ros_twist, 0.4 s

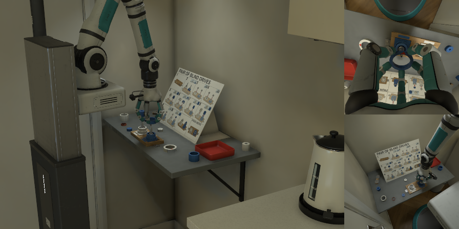R 371 54 117, 0 0 -100, 74 67 0, 52, tips 0 -35 146, 33 -11 146, 20 27 146, -20 27 146, -33 -10 146. Base. Camera -678 -1673 792, 53 79 -31, 83 -56 -1

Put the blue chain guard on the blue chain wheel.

twist: {linear: {x: 0.005, y: -0.001, z: -0.124}, angular: {x: 0.00, y: -0.02, z: 0.04}}
gripper: {position: 0.037}
thumb: {thumb_x: 0.000, thumb_y: 0.000, thumb_z: 0.000}
index: {index_x: 0.000, index_y: 0.000, index_z: 0.000}
middle: {middle_x: 0.000, middle_y: 0.000, middle_z: 0.000}
ring: {ring_x: 0.000, ring_y: 0.000, ring_z: 0.000}
little: {little_x: 0.000, little_y: 0.000, little_z: 0.000}
cmd_vel: {linear: {x: 0.000, y: 0.000}, angular: {z: 0.000}}
